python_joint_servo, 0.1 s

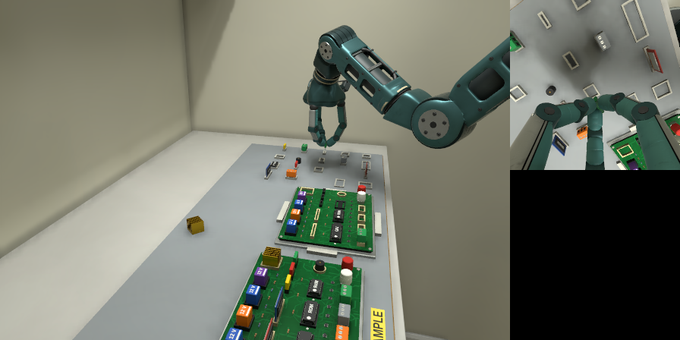R joints 45 32 92 -21 -90 -158, 399 -385 91, -6 0 -100, -26 97 2, 2, tips 0 -7 151, 11 7 153, -6 4 150. Torso joints 672. Base. Camera 560 524 388, 1 -92 -38, -100 -1 0
arm.servo_j([0.789, 0.560, 1.601, -0.360, -1.570, -2.752])
arm.gripper.move(0.002)
arm.move_thumb(0.000, -0.007, 0.151)
arm.move_index(0.011, 0.007, 0.153)
arm.move_middle(-0.006, 0.004, 0.150)
torso.move(0.672)
base.move(0.000, 0.000, 0.000)

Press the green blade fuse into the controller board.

arm.servo_j([0.681, 0.483, 1.745, -0.419, -1.674, -2.698])
arm.gripper.move(0.000)
arm.move_thumb(0.000, -0.002, 0.148)
arm.move_index(-0.004, -0.001, 0.144)
arm.move_middle(0.004, 0.001, 0.144)
